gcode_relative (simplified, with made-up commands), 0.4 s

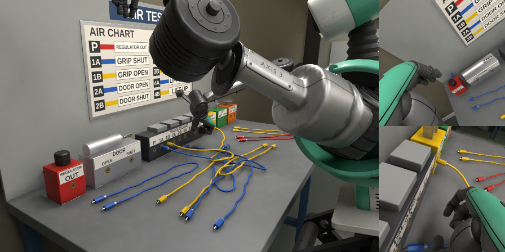R 634 -214 53, 38 -3 -93, -10 -99 -1, 20, tips 17 22 107, 17 72 108, 7 44 75, -10 40 66, -22 39 60. L 470 239 487, 0 0 -100, -100 0 0, 96, tips 15 12 123, 21 -106 124, 4 -106 125, -13 -107 122, -28 -104 102. Base. Camera 39 727 404, 54 -80 -27, -83 -56 0

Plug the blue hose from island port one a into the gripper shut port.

T1 G91 G1 X4.9 Y17.4 Z-10.2 A0.3 B0.0 C-0.4 S20.9
